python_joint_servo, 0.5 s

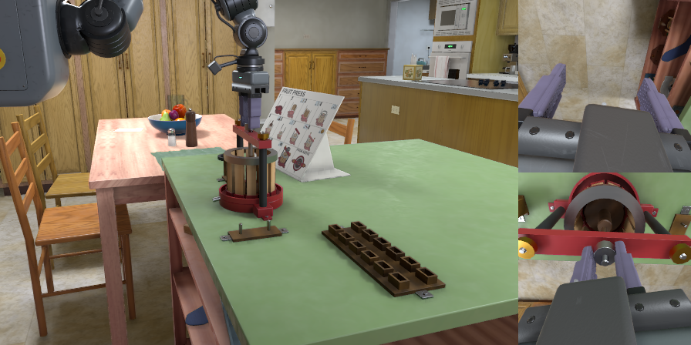R joints 152 23 82 135 34 23 163, 35 -569 206, 0 1 -100, -93 -38 0, 27. L joints 156 7 -138 120 -29 42 -162, 387 63 298, 0 0 -100, 0 -100 0, 94. Torso joints 563. Base. Camera -1043 -419 380, 95 -15 -27, -16 -99 0
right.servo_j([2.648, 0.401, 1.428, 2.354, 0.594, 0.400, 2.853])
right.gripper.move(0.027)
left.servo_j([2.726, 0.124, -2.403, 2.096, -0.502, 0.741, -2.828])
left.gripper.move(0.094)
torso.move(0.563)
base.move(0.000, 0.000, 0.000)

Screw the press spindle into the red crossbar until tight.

right.servo_j([2.647, 0.404, 1.429, 2.354, 0.594, 0.397, 2.850])
right.gripper.move(0.042)
